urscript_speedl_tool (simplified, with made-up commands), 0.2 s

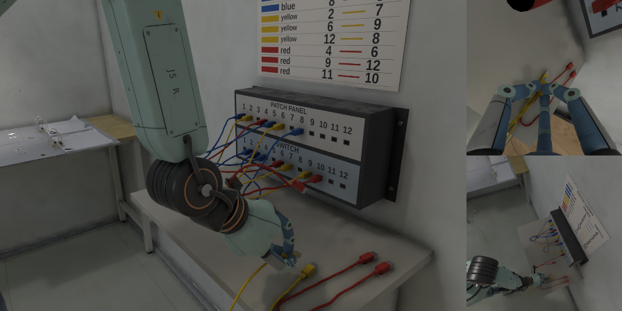R 80 350 493, 59 70 41, 78 -36 -50, 5, tips 0 -14 146, 2 1 144, -13 8 146. Base. Camera 414, -1 34 94, 100 3 0

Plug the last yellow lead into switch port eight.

speedl(in_tool([0.093, -0.172, -0.131, 0.03, -0.02, 0.01]), a=5)
rq_move(255)
set_thumb([0.000, 0.005, -0.002])
set_index([-0.005, -0.003, -0.005])
set_middle([0.005, 0.000, -0.002])
set_base([-0.004, -0.001, 0.00])
